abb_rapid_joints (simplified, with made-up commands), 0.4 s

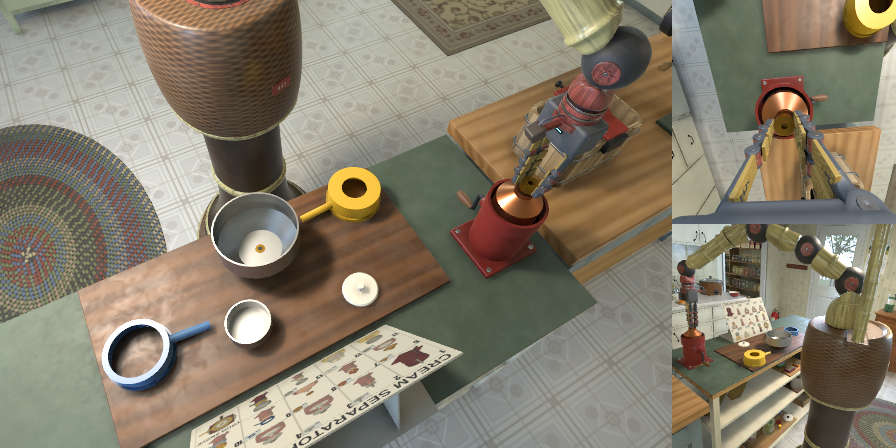R joints -5 59 3 61 0 57 -62, 814 67 239, -1 0 -100, -92 40 1, 31. Torso joints 464. Base. Camera 847 -585 907, -32 42 -85, 76 64 3
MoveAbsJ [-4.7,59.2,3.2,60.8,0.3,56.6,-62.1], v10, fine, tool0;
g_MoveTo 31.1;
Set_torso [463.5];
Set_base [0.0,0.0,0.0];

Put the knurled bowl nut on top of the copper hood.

MoveAbsJ [-4.8,58.9,3.9,60.3,0.1,56.9,-13.8], v10, fine, tool0;
g_MoveTo 0.5;
Set_base [0.0,0.1,0.0];
